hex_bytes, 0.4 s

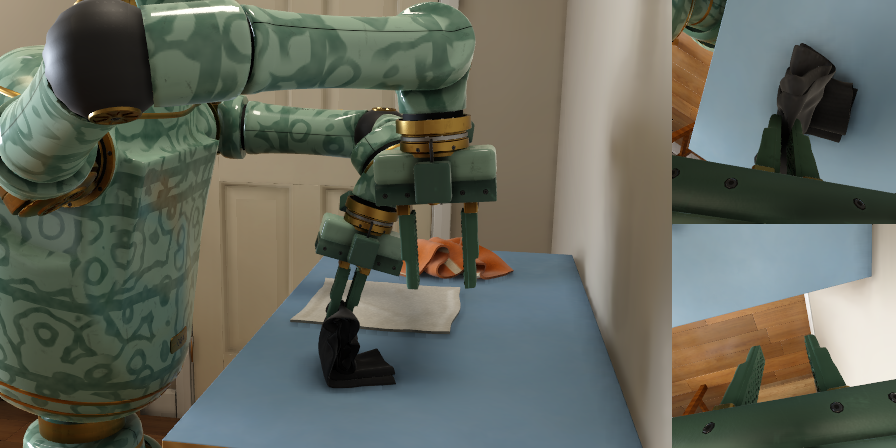R 103 206 747, 8 100 -2, 98 -9 -20, 43. L 7 330 1003, -28 96 -1, 96 28 5, 8. Base. Camera 1217, 0 21 98, 100 -1 0

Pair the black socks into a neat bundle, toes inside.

8008008008008008009B1822A7A8AF9B97EA7A0F64800800800
